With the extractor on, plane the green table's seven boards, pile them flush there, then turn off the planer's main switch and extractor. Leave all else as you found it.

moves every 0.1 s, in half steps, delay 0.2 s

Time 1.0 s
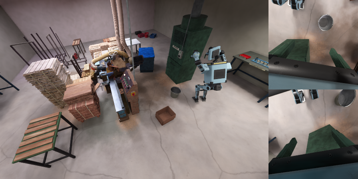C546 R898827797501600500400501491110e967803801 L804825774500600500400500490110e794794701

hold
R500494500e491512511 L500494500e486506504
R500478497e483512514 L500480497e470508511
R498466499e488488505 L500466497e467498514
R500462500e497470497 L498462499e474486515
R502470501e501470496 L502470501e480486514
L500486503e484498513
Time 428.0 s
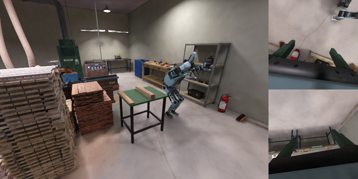C521 R754609695539579452577500563110e667588687 L850636787500600500437500577110e861611857

hold
hold
hold
hold
B501500499
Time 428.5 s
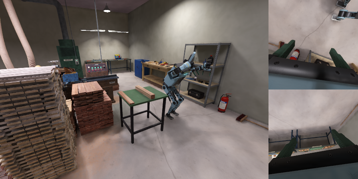C521 R754609694539579452577500563110e667588687 L850636786500600500437500577110e861611856

B504499498
B508499496
B511498494
B515497492
B518496490
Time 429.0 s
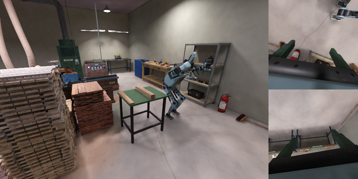C521 R754609692539579452578500563110e667588685 L850636784500600500437500578110e863611852

B521496488
B524495487
B528495485
B531494483
B533493482
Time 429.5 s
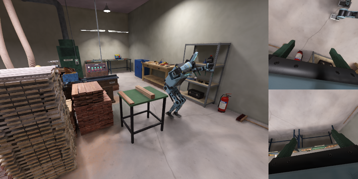C521 R754609681536579450580500559110e667588677 L854636768500600500441500580110e870611835

B536493480
B539492479
B543491477
B546491475
B548490473
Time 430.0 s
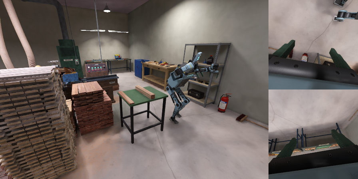C521 R753609661533579448585500553110e666588662 L859636741500600500447500585110e880611805

B550489472
B552489472
B555489470
B557488468
B559487467
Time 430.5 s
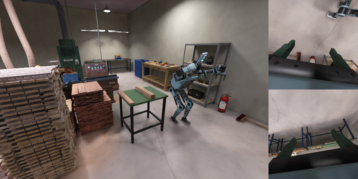C521 R749609634527579445590500544110e662588644 L862636702500600500456500590110e891611762

B562486467
B564486465
B565486464
B566486463
B568485463
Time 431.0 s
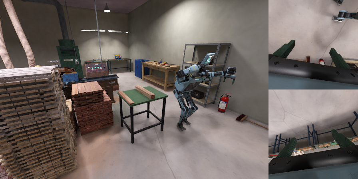C521 R740609600520579442595500532110e655588621 L861636653500600500467500595110e897611709

B569485462
B571485461
B572484461
B572484460
B573483459
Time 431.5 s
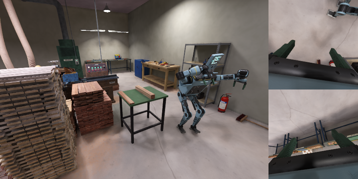C521 R725609565511579439598500518110e643588597 L852636600500600500481500598110e895611650

B575483459
B575483459
B575484459
B575484458
B575483459
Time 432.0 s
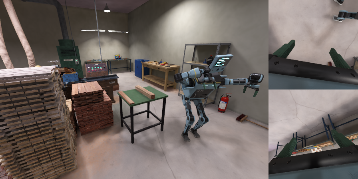C521 R703610529502579439600500503110e627588574 L834636544500600500497500600110e885611587

B576483459
B576483459
B575483458
B574484459
B573484459
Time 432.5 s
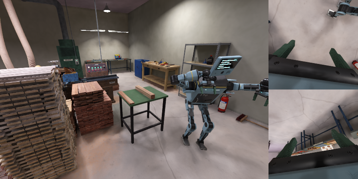C521 R675609497492579439599500488110e608588553 L808636491500600500512500599110e864611526

B572484460
B572484461
B570485462
B569485462
B568485462
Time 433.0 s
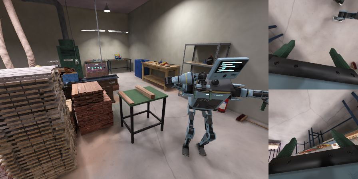C521 R644609471483579441596500473110e586588536 L774636445500600500527500596110e835611471

B567485463
B565486464
B563487466
B561487467
B559487467
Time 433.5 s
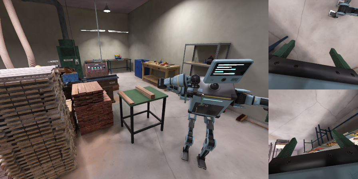C521 R612610451475579444591500460110e565588524 L738636407500600500540500592110e802611425

B557488468
B555488470
B553489472
B550490473
B547490474
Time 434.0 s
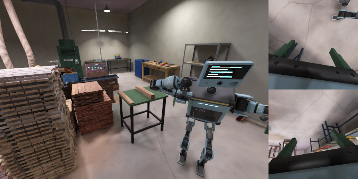C521 R584609437469579447586500449110e545588516 L703636379500600500551500586110e769611390

B545490475
B542491477
B539492479
B536493480
B533494482
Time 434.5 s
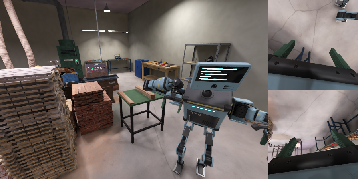C521 R559610429464579450581500441110e529588511 L672636360500600500559500581110e741611365

B530494483
B527495485
B524495487
B521496489
B517497491
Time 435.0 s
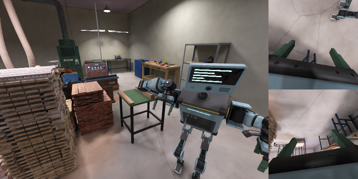C521 R543610425461579453577500436110e518588509 L651636349500600500564500577110e721611350

B514498492
B511498494
B507498496
B504499498
hold
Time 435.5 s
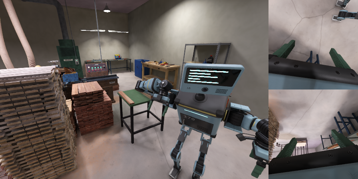C521 R535609423459579454575500434110e513588508 L641636344500600500566500575110e712611344

hold
hold
hold
hold
hold
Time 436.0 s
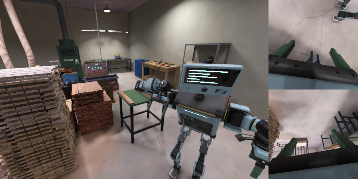C521 R534609423459579454575500434110e513588508 L640636344500600500566500575110e711611344

hold
hold
hold
B501500500
B503499500
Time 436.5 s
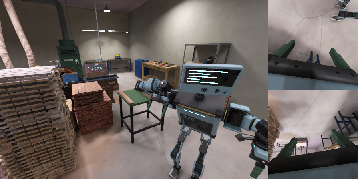C521 R534609423459579454575500434110e513588508 L640636344500600500566500575110e711611344

B507498500
B511497500
B515495500
B518494500
B521494499
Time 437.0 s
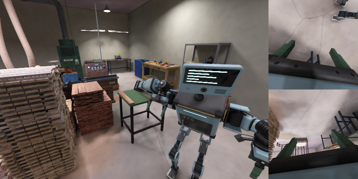C521 R531609421459579454575500434110e509588505 L637636342500600500566500575110e707611341

B524493499
B527492499
B531490500
B534489500
B537489499
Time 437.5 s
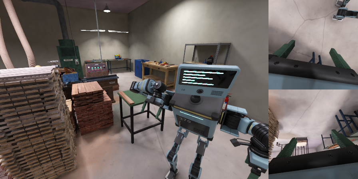C521 R520609415459579454575500433110e497588498 L626636335500600500566500575110e695611333

B540488499
B543487499
B545486499
B548485499
B550485499
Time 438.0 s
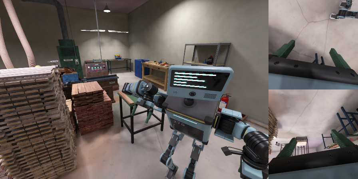C521 R501609403459579454574500433110e477588487 L606636323500600500567500575110e675611321

B553484499
B555483499
B558482499
B560482499
B562482499
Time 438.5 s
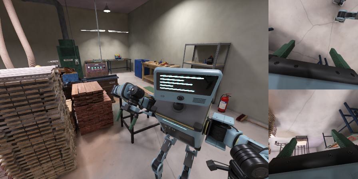C521 R475609388459579454574500433110e451588471 L580636308500600500567500574110e648611305

B564481499
B565480499
B566479499
B568479499
B570479499
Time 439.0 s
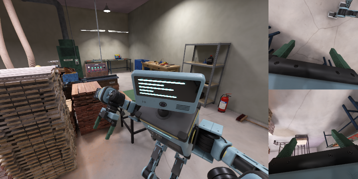C521 R444609370459579455574500433110e421588453 L549636289500600500567500574110e617611286

B571479499
B571478499
B572477498
B573477498
B574478499
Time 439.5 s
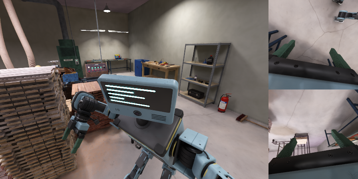C521 R410609350458579455574500432110e386588433 L514636269500600500567500574110e582611266

B574478499
B573478499
B574477499
B574477499
B573478498
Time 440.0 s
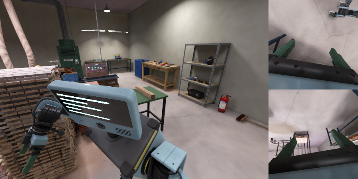C521 R374609330458579455573500432110e350588413 L478636248500600500568500574110e545611244

B572478498
B572478499
B571478499
B570479499
B569479499
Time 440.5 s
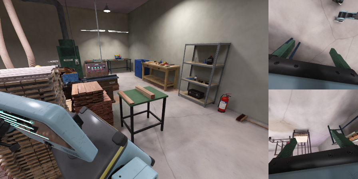C521 R338609310458579455573500432110e315588393 L441636227500600500568500573110e509611223

B567479499
B566480498
B565480498
B563481499
B561482499
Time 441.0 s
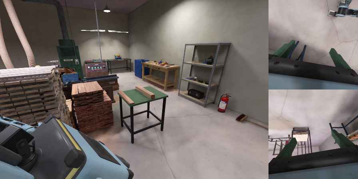C521 R304609291458579455573500431110e282588375 L407636208500600500569500573110e475611204

B558482499
B557482499
B554483499
B552484499
B549485499
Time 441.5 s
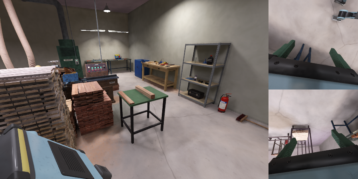C521 R275609275457579456572500431110e254588359 L378636192500600500569500573110e446611187

B547486499
B544487499
B541488500
B538488500
B535489499
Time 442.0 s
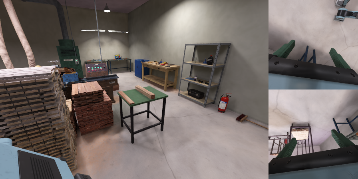C521 R251609262457579456572500431110e231588346 L354636178500600500569500572110e423611174

B532490499
B529491500
B526492500
B523493499
B519495499
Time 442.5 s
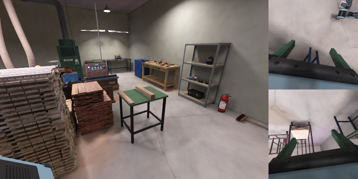C521 R235609253457579456572500431110e216588338 L338636169500600500569500572110e407611166

B516496500
B512496500
B509497500
B506498500
hold
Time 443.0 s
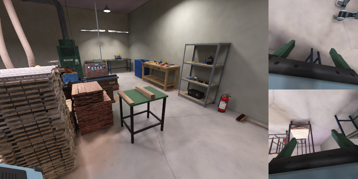C521 R227609249457579456572500431110e209588334 L329636165500600500569500572110e400611161

hold
hold
hold
hold
hold
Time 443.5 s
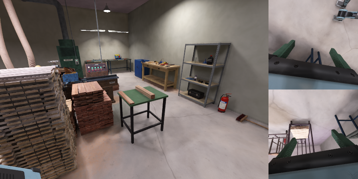C521 R226609248457579456572500431110e208588334 L329636164500600500569500572110e399611161

hold
hold
hold
hold
B502500498
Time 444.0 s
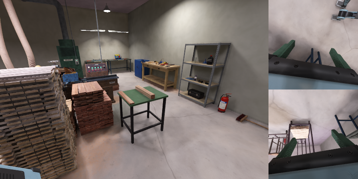C521 R226609248457579456572500431110e208588334 L328636164500600500569500572110e399611161

B506499495
B511498492
B515498488
B519498485
B524497481
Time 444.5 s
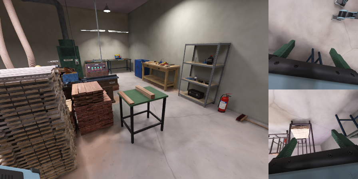C521 R223609249456579456571500429110e206588334 L324636163500600500571500571110e393611157

B528496478
B531495475
B535494473
B538494470
B542493466
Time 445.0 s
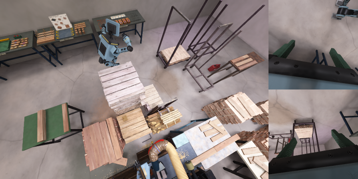C567 R493848694550579536442500581110e495827606 L407875795500600500419500442110e341850813

B546492463
B549492461
B552491459
B555491457
B558490454
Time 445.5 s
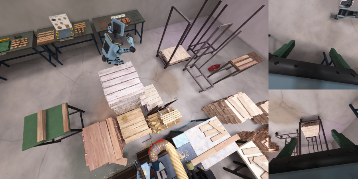C567 R518848687555579529454500589110e509827599 L447874799500600500412500453110e385850825

B560489452
B563489450
B565489448
B568488446
B570487445
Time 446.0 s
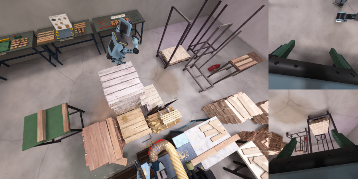C567 R549848672559579518470500595110e525827588 L499874795500600500405500470110e445850832

B571487444
B571487443
B573486441
B573486441
B575486441
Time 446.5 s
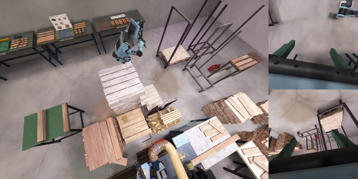C567 R582848649561579506491500600110e541827571 L559875780500600500400500491110e515850827

B575486441
B575486440
B575486440
B574486441
B574486441
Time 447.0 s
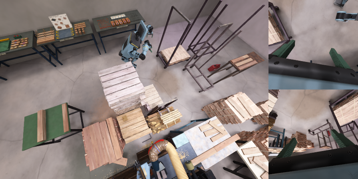C567 R611848617561579492513500599110e554827549 L618875749500600500401500513110e585850805

B573487442
B572487443
B570487444
B569487445
B567488446
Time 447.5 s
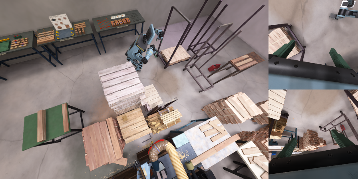C567 R632848579558579479535500594110e561827526 L668875707500600500406500534110e647850769

B565488448
B563489449
B561490451
B559490453
B556490456
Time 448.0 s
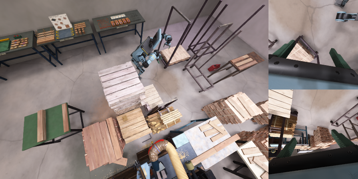C567 R643848543552579468552500585110e563827505 L703875661500600500415500552110e695850726

B553491458
B550492460
B547492463
B543493466
B540494468
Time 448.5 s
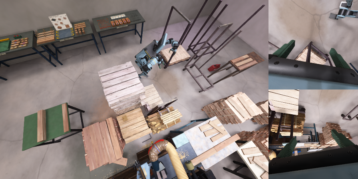C567 R646848512546579460565500576110e562827488 L725875619500600500424500565110e726850686

B536494471
B532495475
B528496478
B525497480
B521497483
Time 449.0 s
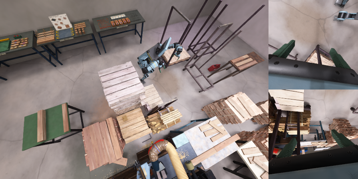C567 R646848490542579455573500568110e559827477 L736875588500600500432500573110e744850657

B516497487
B512498491
B508499494
hold
hold
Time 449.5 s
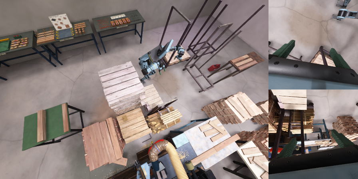C567 R645848480539579453577500564110e558827472 L739874574500600500436500577110e750850643

hold
hold
hold
hold
hold
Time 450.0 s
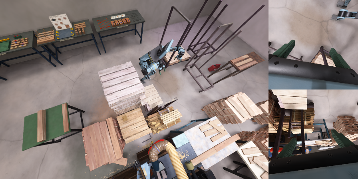C567 R645848480539579453577500564110e558827472 L739874573500600500436500577110e750850643

hold
hold
hold
B501501500
B504504500
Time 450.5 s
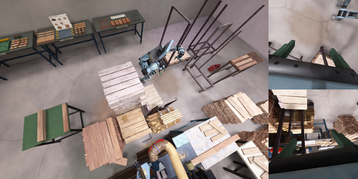C567 R645848480539579453577500564110e558827472 L740875573500600500436500577110e750850643

B508507500
B511509500
B514511500
B517514499
B520517499
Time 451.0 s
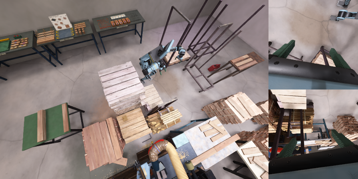C567 R650848480539579453577500564110e564827471 L744875572500600500436500577110e756850642

B523519499
B526521500
B528523500
B531525499
B533527499
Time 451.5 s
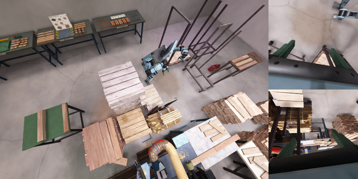C567 R664848476539579453577500564110e580827468 L759874569500600500436500577110e773850639

B535529499
B537531499
B539532499
B541534499
B542535499
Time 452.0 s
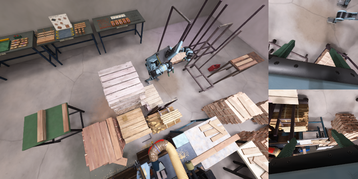C567 R688848472539579452577500563110e604827464 L783874564500600500436500577110e797850633

B544537499
B545537499
B547538499
B548539499
B548540499
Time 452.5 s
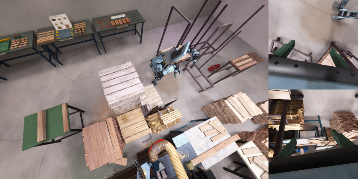C567 R718848466539579452578500563110e634827458 L813874558500600500437500577110e828850627

B548540499
B548540499
B549540499
B549540498
B548540498
